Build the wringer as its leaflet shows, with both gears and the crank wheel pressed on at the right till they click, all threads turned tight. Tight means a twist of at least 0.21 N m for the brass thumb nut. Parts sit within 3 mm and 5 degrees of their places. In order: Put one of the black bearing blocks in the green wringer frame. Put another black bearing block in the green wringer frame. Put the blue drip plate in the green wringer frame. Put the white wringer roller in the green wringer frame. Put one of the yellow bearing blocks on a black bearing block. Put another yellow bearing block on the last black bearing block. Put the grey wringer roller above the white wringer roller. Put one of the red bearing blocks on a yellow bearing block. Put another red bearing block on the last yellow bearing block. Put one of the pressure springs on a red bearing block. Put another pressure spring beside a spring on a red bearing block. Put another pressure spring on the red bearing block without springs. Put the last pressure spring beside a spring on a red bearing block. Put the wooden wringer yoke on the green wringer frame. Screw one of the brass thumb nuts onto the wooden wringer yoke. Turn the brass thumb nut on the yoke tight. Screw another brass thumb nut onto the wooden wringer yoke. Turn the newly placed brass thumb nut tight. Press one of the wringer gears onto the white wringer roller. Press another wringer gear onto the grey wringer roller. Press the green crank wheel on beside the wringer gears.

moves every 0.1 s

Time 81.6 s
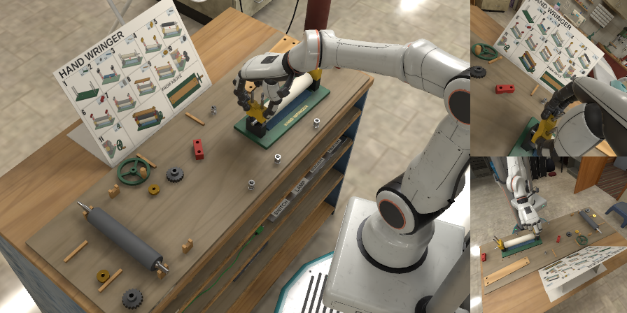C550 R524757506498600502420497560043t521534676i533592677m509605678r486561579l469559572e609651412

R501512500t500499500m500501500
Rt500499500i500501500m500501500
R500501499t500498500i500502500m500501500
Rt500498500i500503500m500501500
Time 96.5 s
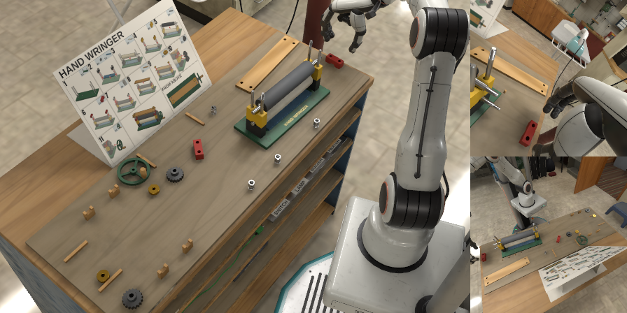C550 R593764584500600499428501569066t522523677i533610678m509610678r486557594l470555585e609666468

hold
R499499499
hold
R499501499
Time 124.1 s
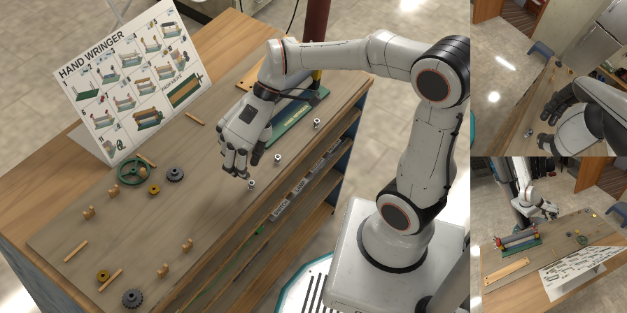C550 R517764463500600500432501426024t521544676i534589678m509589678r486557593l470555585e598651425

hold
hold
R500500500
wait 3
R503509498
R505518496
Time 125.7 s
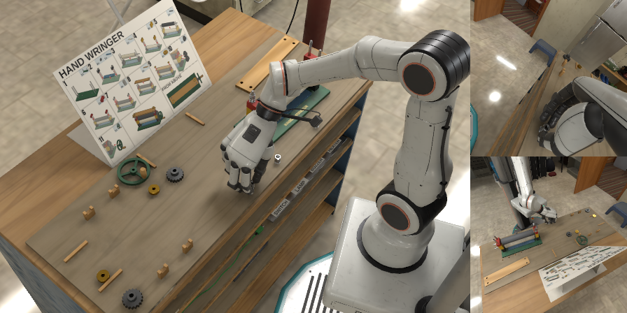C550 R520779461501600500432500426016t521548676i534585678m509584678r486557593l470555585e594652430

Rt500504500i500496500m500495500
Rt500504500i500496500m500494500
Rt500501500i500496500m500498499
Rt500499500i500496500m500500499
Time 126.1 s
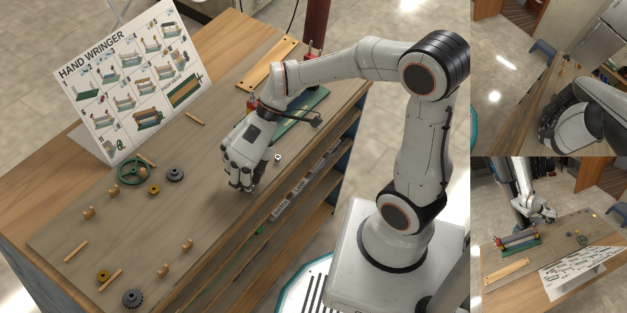C550 R520779461500600500432500426008t522551677i534580678m509579679r486557593l470555585e594652430

R500499500t500503499i499500500m500497499
R500494500t500508498i499499499m500495499r500500498l500501498
R501487501t501511497i499498499m499494498r500500496l501500496
R502477508r500500496l501501496
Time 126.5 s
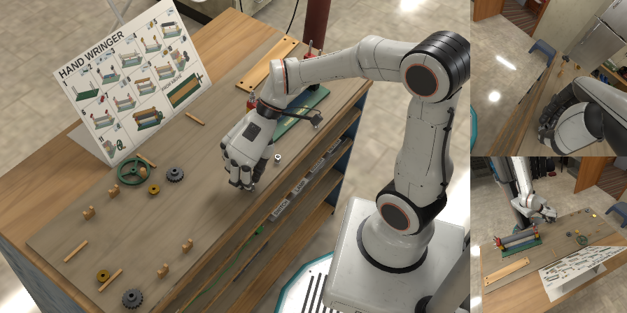C550 R520776461500600500432500426006t522552677i533580678m509578678r486557592l470556583e595651428

R503469517500500501500i499496499r500500496l501501496
R504465527499500501500t500510497i499495498m500494498r500500496l501501496
R506464534t500511497i499494498r500501496
R506464537498500500500t500512496m500494497r500501496l500501497
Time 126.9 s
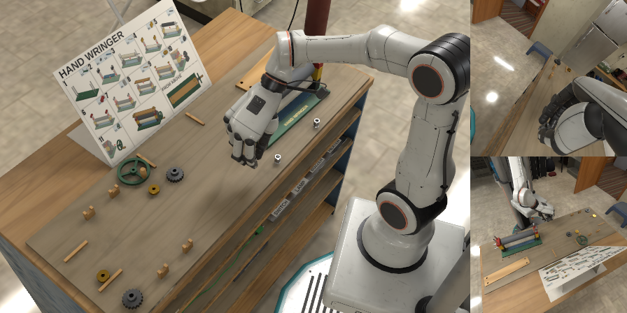C550 R522762472498600500432499426005t522552676i533580678m509578678r486557586l470557578e597651427

R506463537r500501496l500501497
R506463537499500500500r500501496l500501497
R506463537r499501496l500501497
R506464537499500499500
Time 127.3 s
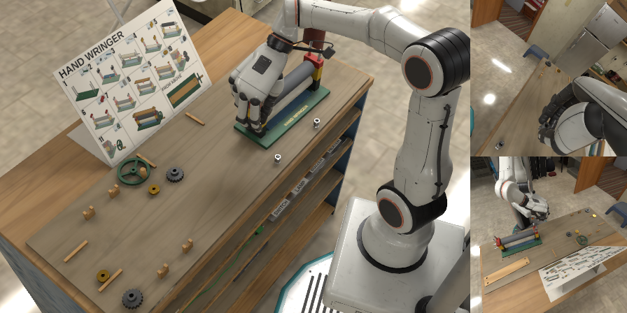C550 R524745488497600498432496427005t522553676i534580678m509578678r486558582l470558574e596652433

R506465537499500499500i499494498r499502498l500501498
R506468535499500500500
R505475530499500500500
R504492519r500502499
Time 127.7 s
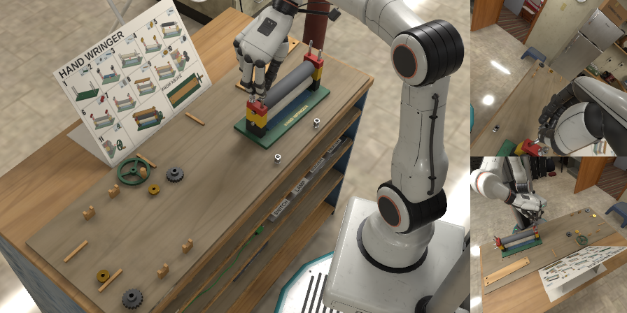C550 R527731503496600496432494427005t522553676i534580678m509578678r486560580l469559573e593654442

R502507509
R501509503
Rt499507498i499496498m500496498
hold
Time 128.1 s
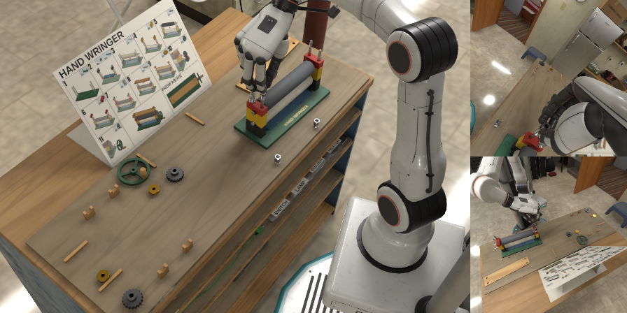C550 R528734505496600495432494427005t522553676i534580678m509578678r486561579l469559572e592655444

hold
Rt499508498
hold
R501502500
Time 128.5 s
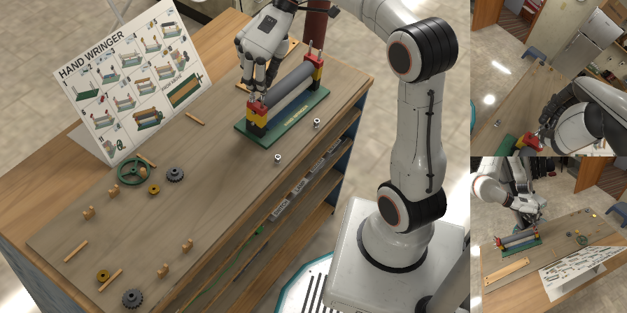C550 R528734505497600496432494427005t521552677i534579677m509578678r486561579l469559572e592655444

R501505500
R501506500
R501506500
hold
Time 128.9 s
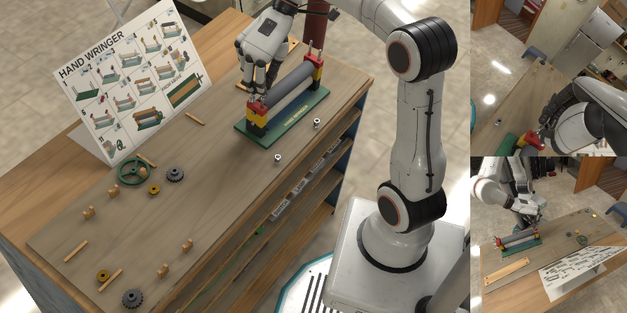C550 R528736505497600496432494427005t521552677i534579677m509578678r486561579l469559572e592655444

hold
hold
hold
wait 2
R501499498
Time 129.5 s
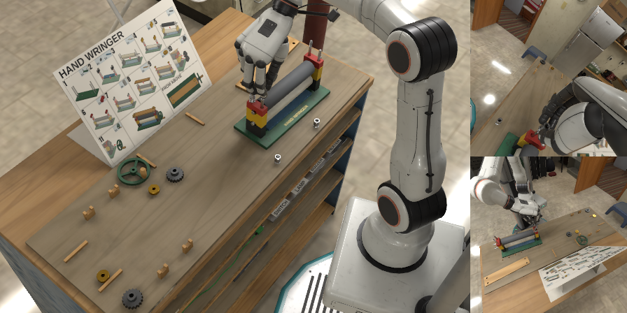C550 R528737505497600496432494427005t521552677i534579677m509578678r486561579l469559572e592655444

hold
hold
hold
R500509499
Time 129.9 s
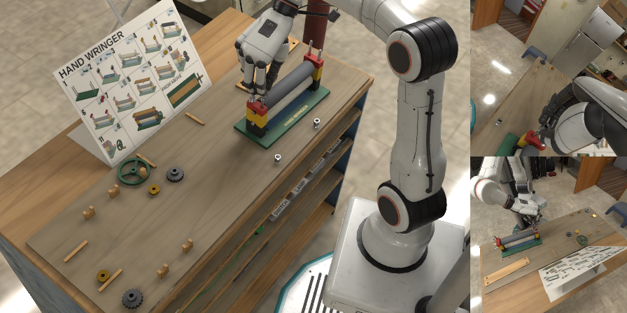C550 R528737505497600496432495427005t521552677i534579677m509578678r486561579l469559572e592655444

R500519499
R500522500t501510497
R500519499t501508498i499497499m500497499
R501517499t501502499i500499500m500499500
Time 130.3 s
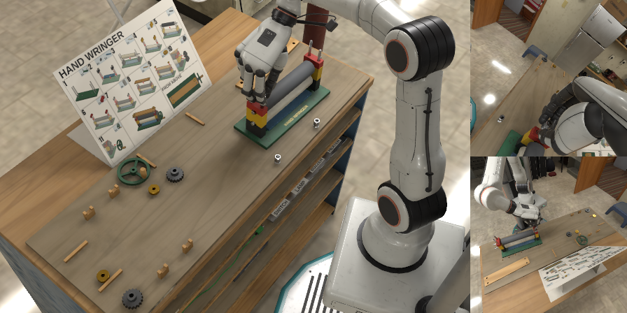C550 R528745505497600496432494427005t521552677i534579677m509577677r486561579l469559572e591656446

R501512499t500499500i500501500m500501501
R500505499t500496501m500503501
Rt500496500i500504500m500504500
Rt500495500i500505500m500508500r500499502l500499502
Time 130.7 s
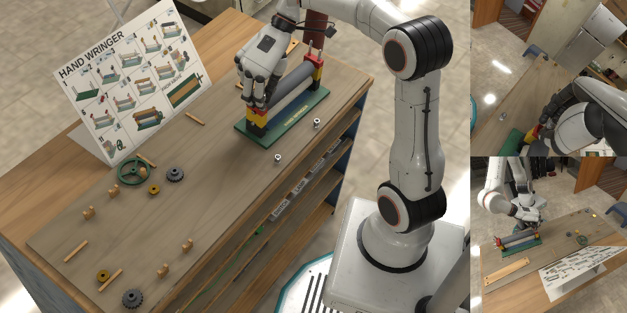C550 R528748505497600496432494427008t521551677i534581677m509579678r486561579l469559572e591656446

Rt500495500i500505501m500508500r500498506l500498505
Rt500497500i500504501r500498505l500498504
Rm500502500r500498509l501498507
R501497500r500500506l501500505
